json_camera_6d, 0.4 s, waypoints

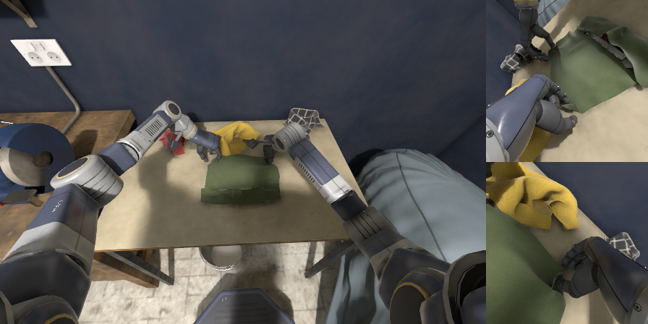R 102 -20 777, 0 65 76, -14 -76 64, 27, tips 15 26 124, 21 68 125, 4 67 126, -13 68 122, -28 70 109. L -125 -11 768, 1 64 77, -100 3 -1, 14, tips 15 -26 125, 15 -68 125, 6 -43 74, -10 -40 66, -21 -39 60. Base. Head -3 50. Camera 1402, 0 -64 -77
{"right": {"position": [0.102, -0.020, 0.777], "rotation": [-0.990, 0.108, -0.089, -0.140, -0.755, 0.640], "gripper": 0.027, "thumb": [0.015, 0.026, 0.124], "index": [0.021, 0.068, 0.125], "middle": [0.004, 0.067, 0.126], "ring": [-0.013, 0.068, 0.122], "little": [-0.028, 0.070, 0.109]}, "left": {"position": [-0.125, -0.011, 0.768], "rotation": [0.031, 0.765, -0.643, -0.999, 0.031, -0.011], "gripper": 0.014, "thumb": [0.015, -0.026, 0.125], "index": [0.015, -0.068, 0.125], "middle": [0.006, -0.043, 0.074], "ring": [-0.010, -0.040, 0.066], "little": [-0.021, -0.039, 0.060]}, "base": [0.000, 0.000, 0.000], "head": [-0.054, 0.872]}

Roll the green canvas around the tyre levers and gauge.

{"right": {"position": [0.110, -0.048, 0.757], "rotation": [-0.990, 0.108, -0.089, -0.140, -0.756, 0.640], "gripper": 0.027, "thumb": [0.014, 0.026, 0.124], "index": [0.021, 0.068, 0.125], "middle": [0.004, 0.067, 0.125], "ring": [-0.013, 0.068, 0.122], "little": [-0.027, 0.070, 0.109]}, "left": {"position": [-0.131, -0.034, 0.746], "rotation": [0.031, 0.765, -0.643, -0.999, 0.031, -0.011], "gripper": 0.015, "thumb": [0.015, -0.027, 0.125], "index": [0.015, -0.067, 0.125], "middle": [0.006, -0.044, 0.074], "ring": [-0.010, -0.041, 0.066], "little": [-0.021, -0.039, 0.060]}, "base": [0.000, 0.000, 0.000], "head": [-0.055, 0.871]}
